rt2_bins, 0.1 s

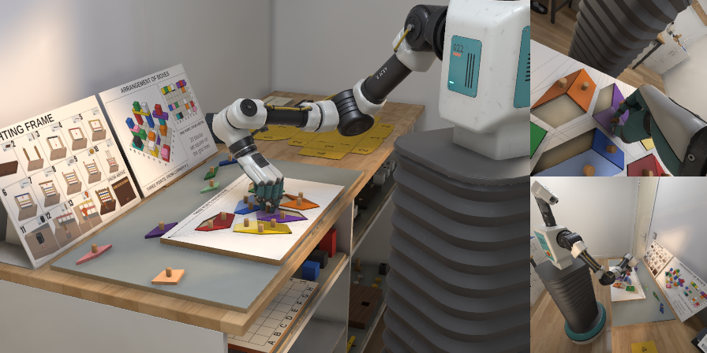R 315 -372 907, -1 -1 -100, -44 90 0, 3, tips 15 33 124, 16 58 125, 7 45 63, -10 43 56, -22 42 51. Base. Camera 991 1062 1567, -40 -85 -34, -91 42 0

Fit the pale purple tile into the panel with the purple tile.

0 128 128 134 128 128 127 223 128 125 128 128 132 128 128 128 130 128 128 129 128 128 129 128 128 128
